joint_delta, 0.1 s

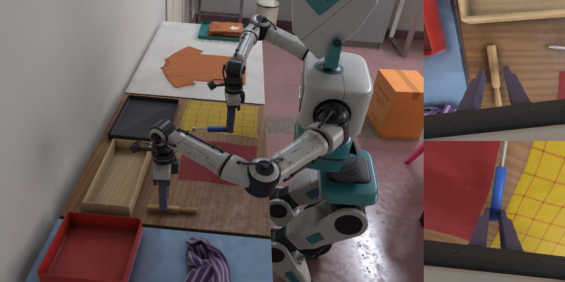R joints 106 20 -103 107 103 -78 70, 389 -37 57, 0 0 -100, 24 -97 0, 19. L joints 78 55 -68 75 80 -99 28, 529 414 46, 0 0 -100, 18 -98 0, 38. Torso joints 228. Base. Camera 247 1343 964, 12 -81 -58, -98 -19 5

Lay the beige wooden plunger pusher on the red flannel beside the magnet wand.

R492501518494498482358481 L472501498502492529500500 B500500500
